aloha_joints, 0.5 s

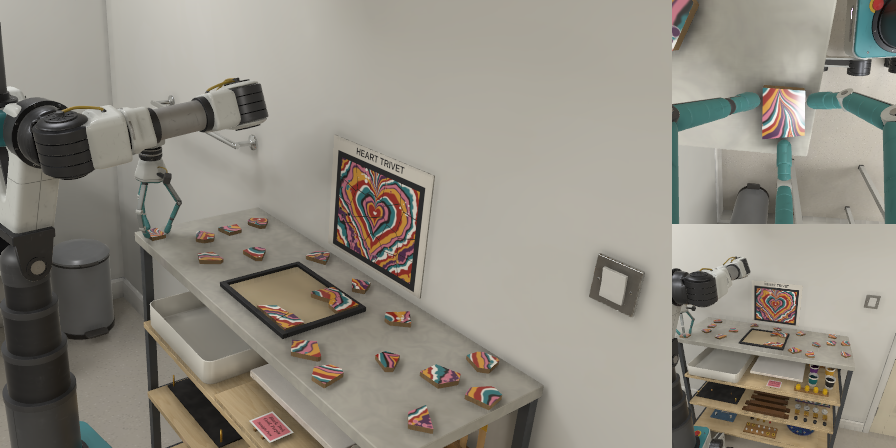R joints 99 12 -110 122 87 -71 -37, 390 96 21, 0 0 -100, -84 54 0, 51, tips 0 -33 200, 27 16 199, -28 16 199. Torso joints 383. Base. Camera -549 -1445 792, 68 63 -38, 70 -72 6
[1.726, 0.203, -1.917, 2.132, 1.511, -1.234, -0.652, 0.29, 0.000, -0.033, 0.200, 0.027, 0.016, 0.199, -0.028, 0.016, 0.199, 0.383, 0.000, 0.000, 0.000]

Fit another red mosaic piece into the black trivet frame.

[1.723, 0.202, -1.920, 2.131, 1.506, -1.232, -0.650, 0.22, 0.000, -0.024, 0.200, 0.020, 0.012, 0.199, -0.021, 0.012, 0.199, 0.383, 0.000, 0.000, 0.000]
